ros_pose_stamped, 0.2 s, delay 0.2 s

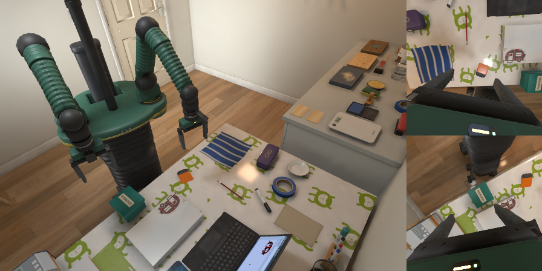R 417 -168 317, 0 0 -100, 0 100 0, 110. L 434 255 261, 0 0 -100, 0 -100 0, 110. Base. Camera 1170 -106 1026, -65 36 -67, 53 84 -6
right_pose: {position: {x: 0.4166, y: -0.1678, z: 0.3173}, orientation: {x: 0.000, y: -1.000, z: 0.002, w: 0.001}}
right_gripper: {position: 0.1100}
left_pose: {position: {x: 0.4336, y: 0.2547, z: 0.2610}, orientation: {x: 1.000, y: 0.000, z: -0.002, w: 0.002}}
left_gripper: {position: 0.1100}
base: {forward: 0.0000, left: 0.0000, turn_left: 0.000}

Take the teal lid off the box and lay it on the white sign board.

right_pose: {position: {x: 0.4162, y: -0.1698, z: 0.3172}, orientation: {x: 0.000, y: -1.000, z: 0.001, w: 0.001}}
left_pose: {position: {x: 0.4332, y: 0.2528, z: 0.2617}, orientation: {x: 1.000, y: 0.000, z: -0.001, w: 0.001}}
base: {forward: 0.0207, left: 0.0406, turn_left: -0.030}
